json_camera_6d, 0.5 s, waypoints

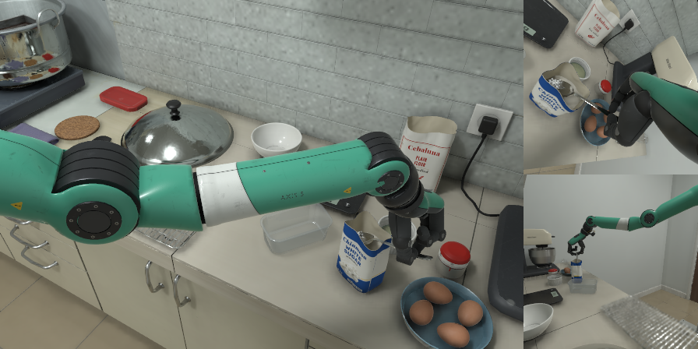R 283 146 757, 17 91 38, 75 -37 54, 0, tips 25 43 133, 28 67 135, 9 55 88. Camera 754, 1 -78 -63
{"arm": {"position": [0.283, 0.146, 0.757], "rotation": [-0.635, -0.195, 0.747, 0.752, -0.374, 0.542], "gripper": 0.000, "thumb": [0.025, 0.043, 0.133], "index": [0.028, 0.067, 0.135], "middle": [0.009, 0.055, 0.088]}}

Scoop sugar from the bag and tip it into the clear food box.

{"arm": {"position": [0.271, 0.168, 0.742], "rotation": [-0.516, -0.517, 0.683, 0.856, -0.289, 0.429], "gripper": 0.000, "thumb": [0.026, 0.047, 0.132], "index": [0.028, 0.065, 0.135], "middle": [0.008, 0.055, 0.088]}}
